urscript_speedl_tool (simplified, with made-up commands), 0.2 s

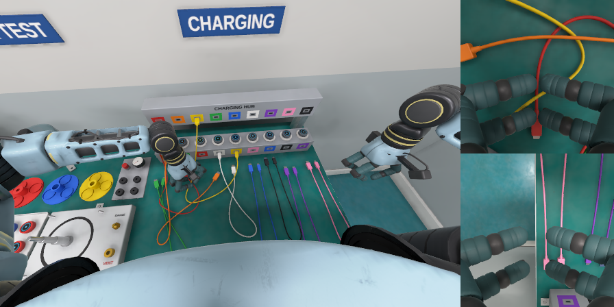R 380 412 186, 2 98 -20, -99 0 -10, 14, tips 19 -15 109, 19 15 109, -19 15 109, -19 -15 109. L -137 528 210, 17 97 -19, -72 -1 -69, 2, tips 19 10 108, 19 -8 107, -19 -8 107, -19 9 107. Base. Head -6 57. Camera 1331, 0 84 54, 100 0 0

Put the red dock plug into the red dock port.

right: speedl(in_tool([0.000, 0.000, 0.000, 0.00, 0.00, 0.00]), a=5)
right: rq_move(223)
right: set_thumb([0.000, 0.000, 0.000])
right: set_index([0.000, 0.000, 0.000])
right: set_middle([0.000, 0.000, 0.000])
right: set_ring([0.000, 0.000, 0.000])
left: speedl(in_tool([-0.038, -0.003, 0.057, 0.01, -0.01, 0.01]), a=5)
left: rq_move(248)
left: set_thumb([0.000, 0.011, 0.008])
left: set_index([0.000, -0.018, 0.015])
left: set_middle([0.000, -0.018, 0.015])
left: set_ring([0.000, 0.019, 0.015])
set_base([0.000, 0.000, 0.00])
set_head([0.00, 0.00])
